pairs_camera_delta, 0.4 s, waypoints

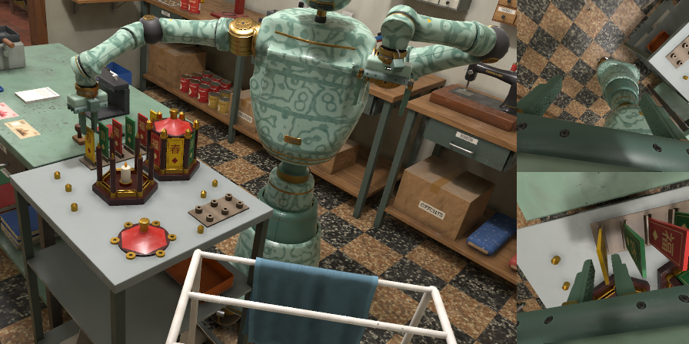R -538 -136 1553, -13 86 50, 69 -28 66, 25. L 315 -176 1285, -13 86 49, -95 -26 20, 110. Base. Camera 852, 13 -86 -50

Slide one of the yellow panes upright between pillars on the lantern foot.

R: position x=+0 y=+6 z=+3 rotation rx=+0.0 ry=+0.2 rz=+0.2 | L: position x=+0 y=+0 z=+0 rotation rx=+0.4 ry=+0.0 rz=+0.2 | base forward=+0 left=+0 turn_left=+0.0
